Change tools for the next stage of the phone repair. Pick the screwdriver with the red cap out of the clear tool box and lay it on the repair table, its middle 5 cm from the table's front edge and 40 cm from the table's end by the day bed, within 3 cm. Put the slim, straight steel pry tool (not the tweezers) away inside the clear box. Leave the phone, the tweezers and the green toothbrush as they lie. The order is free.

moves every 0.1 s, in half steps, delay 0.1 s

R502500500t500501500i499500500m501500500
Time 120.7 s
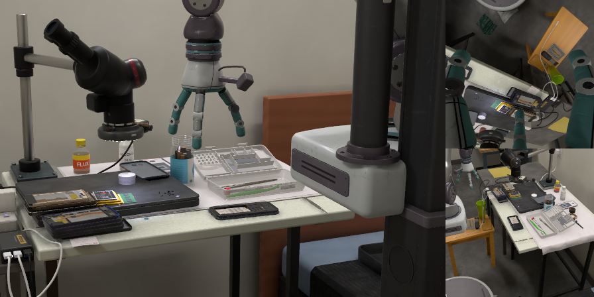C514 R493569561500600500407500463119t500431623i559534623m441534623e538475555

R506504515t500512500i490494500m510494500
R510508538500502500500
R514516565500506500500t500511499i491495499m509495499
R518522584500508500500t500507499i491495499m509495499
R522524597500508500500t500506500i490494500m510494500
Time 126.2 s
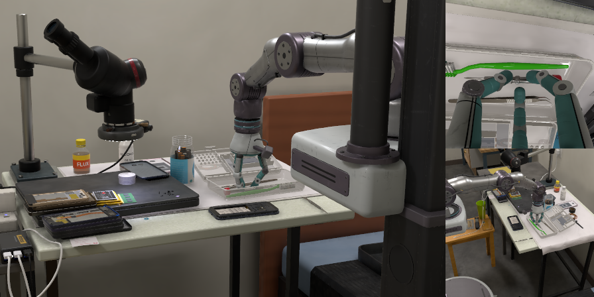C514 R517621663499600502400499501020t500483623i514508623m486508623e541541615

R502504502
R502506502
R502508500
R502508500
R502498498
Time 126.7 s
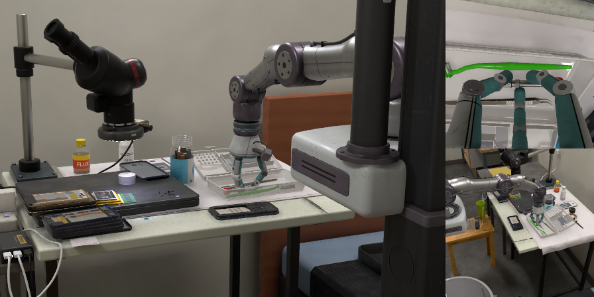C514 R516622663499600502400499501020t500483623i514508623m486508623e542545614

Ri501501500
hold
hold
hold
hold
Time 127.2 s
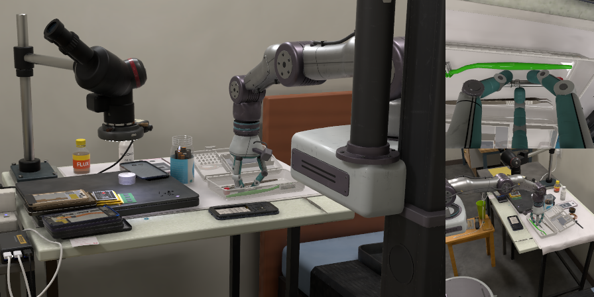C514 R516622663499600502400499501021t500483623i515509623m486508623e541545614

Rt500505500i496498500m504498500
hold
Rt500505500i496498500m504497500
Rt500501500i496498500m501500500
Ri495497500
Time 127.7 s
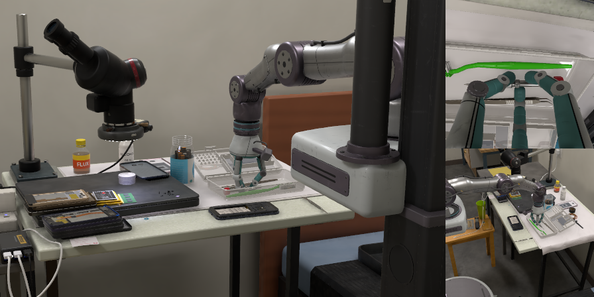C514 R516622663499600502400499501014t500487624i512507623m488507624e541544614

hold
Ri495497499
Ri494497499
hold
Rt500502499i498499499m503498499
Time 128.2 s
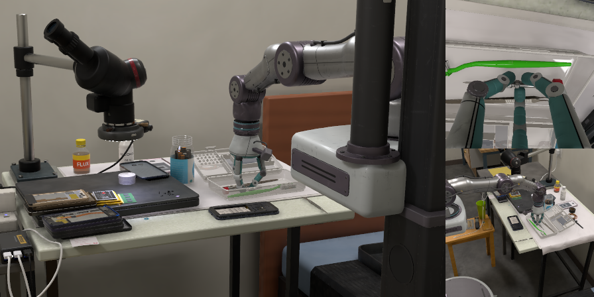C514 R516622663499600502400499501012t500486624i508505624m487508624e541544614

Rt500505498i494497496m508495496
Rt500509496i490494493m512493493
Rt500509495i488493492m514492492
Rt500507496
Ri491495494
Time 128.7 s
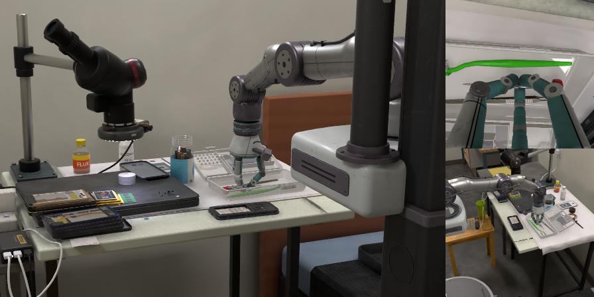C514 R516622663499600502400499501006t500492621i505503622m487507623e541545614

Rt500504498
hold
R502494498
R502482498
R500466498
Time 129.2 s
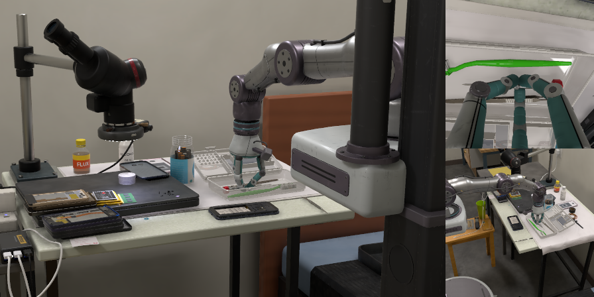C514 R516622663499600502400499501006t500492621i505503622m487507624e541544614

R499448494500502500500
R491440482
R471450457500502500500
R451470431500504500500
R439488415500506500500
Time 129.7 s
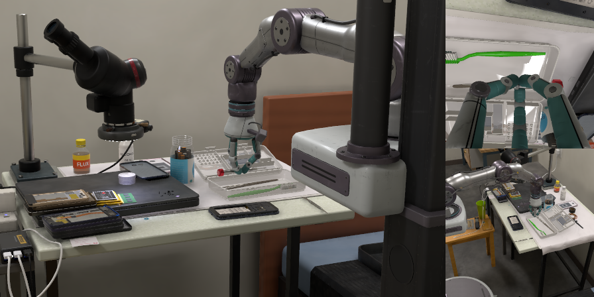C514 R512610658499600502400499503006t500492621i505503622m487507624e539529613

R436498412498506500500i491496494m514492492
R436502412498506500500i491496494
R436502412498508500500i491497495
R438502411498508500500t500504499i491497495
R436502412498506500500i491497495m515492492
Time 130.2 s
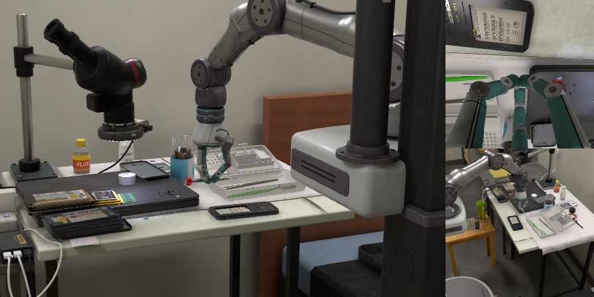C514 R494610635499600501400499509006t500492621i505503622m487507623e528519602

R436502412500506500500i491497495
R437506415500506500500i491497495
R442516419i490497495m515492492
R453532431500502500500i490497495m515492492
R471548457i490497495
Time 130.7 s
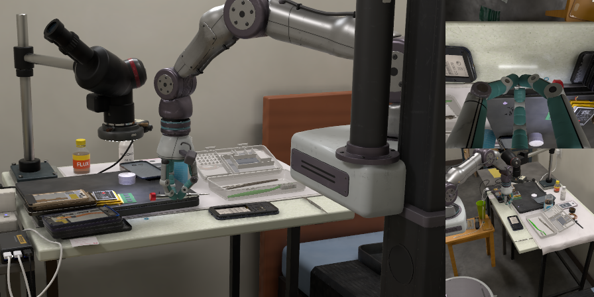C514 R478613613499600501401499514006t500492622i505503622m487507624e517519589

R487554480i490497495
R497544495i490497495
R500528500i490498494
R504512501500500500500i490498494
Ri490498494
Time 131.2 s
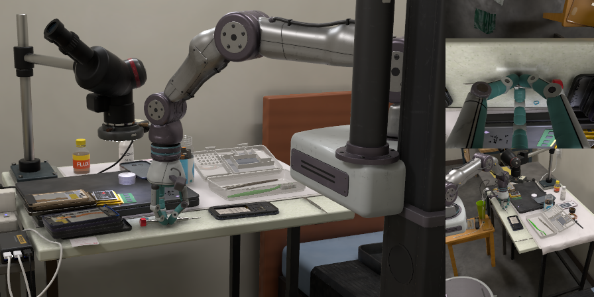C514 R474624609499600501401499514006t500492622i505503622m487507623e513529586

Ri490498495
R502500498i490498495
Rt500502499i494499497m510495495
R502498498t500501500i498500499m503499499
R502496498t500498500i501501500m499501500
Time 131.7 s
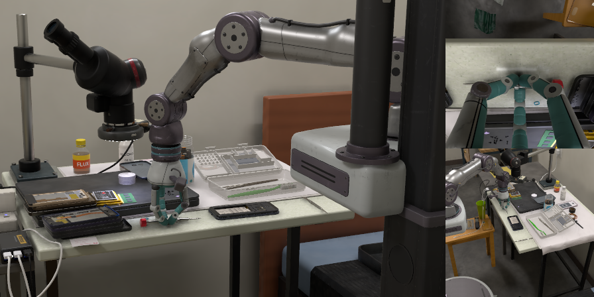C514 R475624609499600500401499514006t500492622i505503622m487508624e513529586

R502490500t500496500i503502500m497502500
R502478500t500493500i508505500m495503499
R504462501t500492501i510506500m495503499
R510448502i508505501m499501500
R525442508m501499500
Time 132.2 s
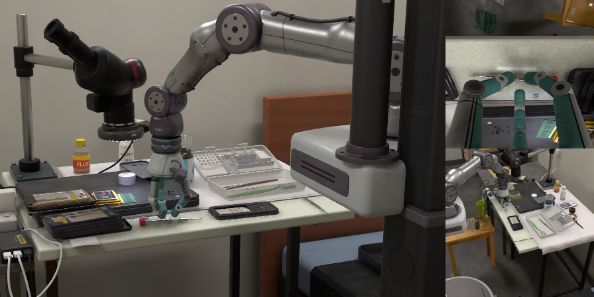C514 R475618609499600500401499514022t500484622i513508622m481511623e513525586

R538448514
R546464518t500499500
R540480515
R523492510
hold
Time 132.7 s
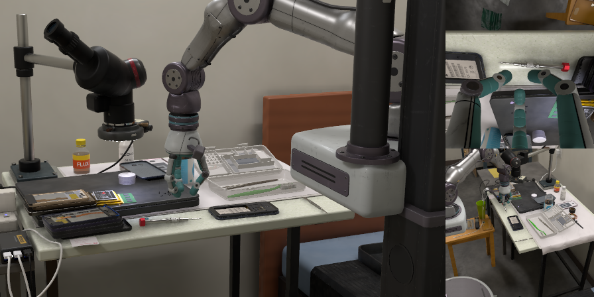C514 R484609613499600501401499514024t500482623i516509623m483510623e518513588

hold
hold
Rt500499500i501501500
Rt500490503i509505503m492505503
Rt500473505i523513504m477513504
R502498498t500461503i536521502m464521502
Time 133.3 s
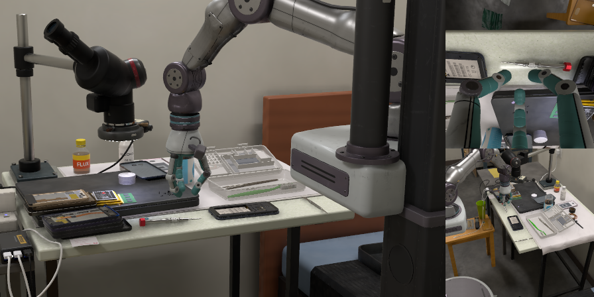C514 R484609613500600500401499514028t500479624i518510624m482510624e519513588

Rt500463498i535520497m465520497
Rt500474495
Rt500486496i512507496
Rt500494498
hold
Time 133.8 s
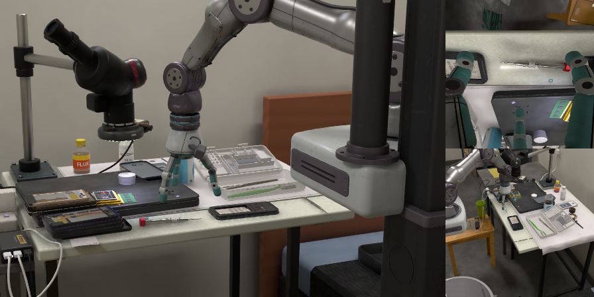C514 R484609613500600500401500514119t500433624i557533624m443533624e519512588

hold
R521500508500494500500t500508500i493496500m507496500
R540500515500484500500t500513500i490494500m510494500
R553500521500476500500t500512500i490494500m510494500
R559500524500470500500t500509499i491495499m509495499
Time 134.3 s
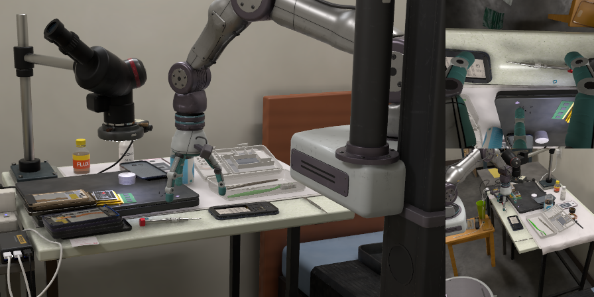C514 R487609615500600500400500509110t500438624i553531624m447530624e521511590

R559500524500466500500t500506500i491495500m509495500
R555500521500464500500t500505500i490494500m510494500
R552500519500464500500t500505500i489494497m510494497
R549500520500464500500t500506500i490494495m510494494
R548500518500464500500t500508500i489494490m511494490
